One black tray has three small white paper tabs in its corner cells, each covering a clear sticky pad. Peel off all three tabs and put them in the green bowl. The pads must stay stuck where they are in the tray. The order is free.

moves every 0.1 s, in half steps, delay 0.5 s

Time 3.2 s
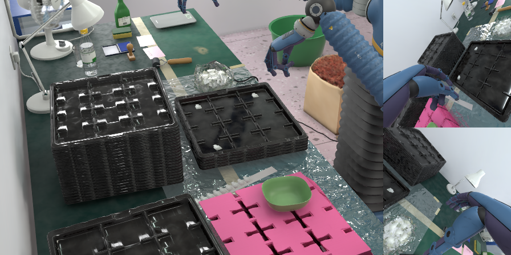C534 R493708764500600500404500470116t515473639i523611642m506611642r489611637e561718866 L556713627502600498598497482000t520466644i523428642m505476601r492479590e651734560

L487496574499536498500
R504496498 L486496576499536498500
L485498581499536498500
L486498583501536497500
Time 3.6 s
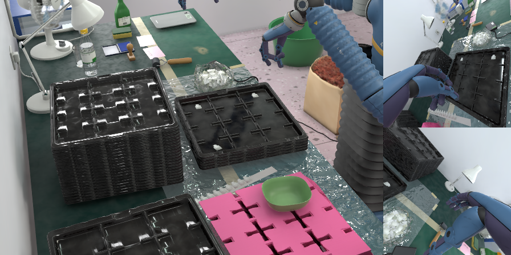C534 R493708770500600500404500470116t515473639i523611642m506611642r489611637e564719871 L553713643503600496590495457000t520466644i523428642m505476601r492479590e639735566

L485496585502536499500e438500554
L484496592500536500500
L484496597499534498500
L484498597499530498500
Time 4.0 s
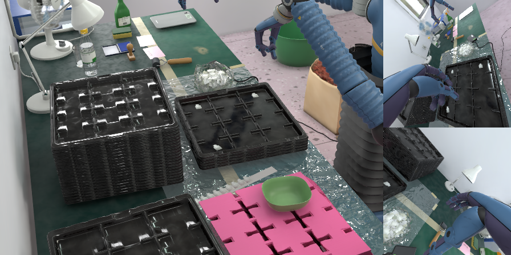C534 R493708770500600500404500471116t515473639i523611642m506611642r489611637e564719871 L549713659504600494575493435000t520466644i523428642m505476601r492479590e626736575

L485498590500526500500
L491498574500520500500
L495496557502512499500
L499494531502506499500
